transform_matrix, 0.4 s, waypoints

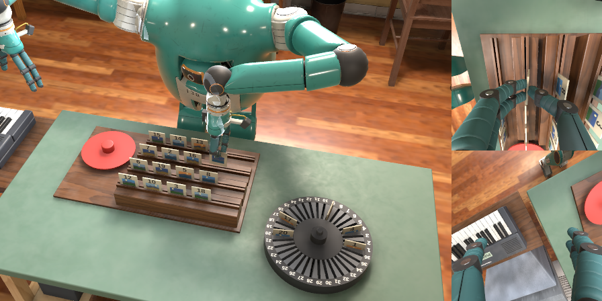R 273 -523 192, 0 0 -100, 48 88 0, 126, tips 0 -75 146, 12 74 147, -12 74 147. L 405 74 102, 0 -1 -100, 99 -15 0, 0, tips 0 9 145, 12 -6 146, -12 -6 146. Base. Camera 1322 217 1039, -70 -9 -71, -14 99 0
right matrix: -0.877 0.480 0.000 0.273 0.480 0.877 -0.002 -0.523 -0.001 -0.001 -1.000 0.192; gripper: 0.126; thumb: 0.000 -0.075 0.146; index: 0.012 0.074 0.147; middle: -0.012 0.074 0.147
left matrix: 0.149 0.989 0.001 0.405 0.989 -0.149 -0.006 0.074 -0.005 0.002 -1.000 0.102; gripper: 0.000; thumb: 0.000 0.009 0.145; index: 0.012 -0.006 0.146; middle: -0.012 -0.006 0.146
base: 0.000 0.000 0.000

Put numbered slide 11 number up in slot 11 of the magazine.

right matrix: -0.877 0.480 -0.001 0.272 0.480 0.877 -0.002 -0.522 0.000 -0.003 -1.000 0.192
left matrix: 0.501 0.864 -0.051 0.438 0.862 -0.504 -0.051 0.149 -0.070 -0.019 -0.997 0.120; thumb: 0.000 -0.021 0.125; index: 0.012 0.018 0.132; middle: -0.012 0.018 0.132
